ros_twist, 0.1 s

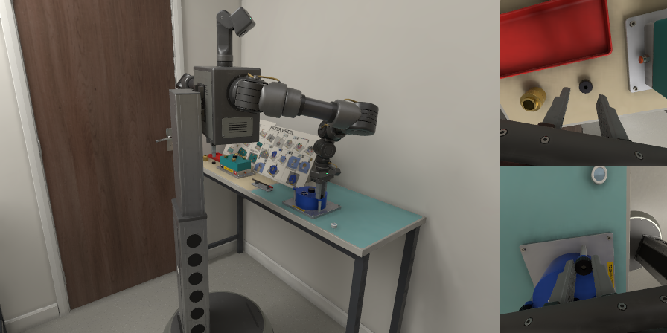R 428 -161 90, 0 0 -100, -93 -37 0, 24. L 166 701 67, 0 1 -100, -15 -99 -1, 39. Base. Camera -314 -1297 639, 33 89 -30, 94 -34 1

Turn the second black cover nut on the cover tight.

right_twist: {linear: {x: 0.000, y: 0.000, z: 0.000}, angular: {x: 0.00, y: 0.00, z: -0.69}}
right_gripper: {position: 0.013}
left_twist: {linear: {x: 0.000, y: 0.000, z: 0.000}, angular: {x: 0.00, y: 0.00, z: 0.00}}
left_gripper: {position: 0.039}
cmd_vel: {linear: {x: 0.000, y: 0.000}, angular: {z: 0.00}}
